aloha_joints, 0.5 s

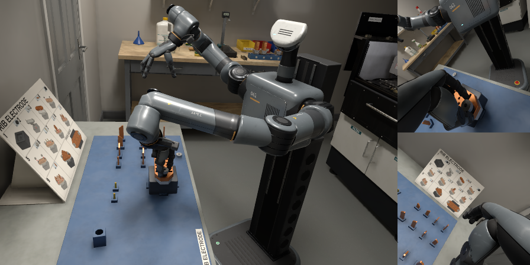R joints 74 105 -36 115 -87 92 -130, 452 -280 306, 0 0 -100, 95 -31 0, 96, tips 17 -13 122, 29 106 123, 6 107 125, -18 107 121. L joints 88 39 -65 59 127 -104 -93, 596 87 124, 0 0 -100, 76 65 0, 13, tips 16 -25 125, 25 -67 127, 6 -41 76, -14 -42 57. Torso joints 583. Base. Camera 939 779 650, -49 -74 -45, -85 51 9
[1.533, 0.677, -1.137, 1.038, 2.222, -1.811, -1.625, 0.14, 0.016, -0.025, 0.125, 0.025, -0.067, 0.127, 0.006, -0.041, 0.076, -0.014, -0.042, 0.057, 1.296, 1.835, -0.624, 1.999, -1.518, 1.609, -2.265, 1.00, 0.017, -0.013, 0.122, 0.029, 0.106, 0.123, 0.006, 0.107, 0.125, -0.018, 0.107, 0.121, 0.583, 0.000, 0.000, 0.000]

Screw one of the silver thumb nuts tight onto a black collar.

[1.534, 0.671, -1.136, 1.029, 2.220, -1.815, -1.628, 1.00, 0.017, 0.012, 0.122, 0.029, -0.105, 0.123, 0.006, -0.107, 0.125, -0.013, -0.040, 0.066, 1.298, 1.827, -0.624, 1.996, -1.522, 1.614, -2.263, 1.00, 0.017, -0.013, 0.122, 0.029, 0.106, 0.124, 0.006, 0.107, 0.125, -0.018, 0.107, 0.121, 0.583, 0.000, 0.000, -0.001]
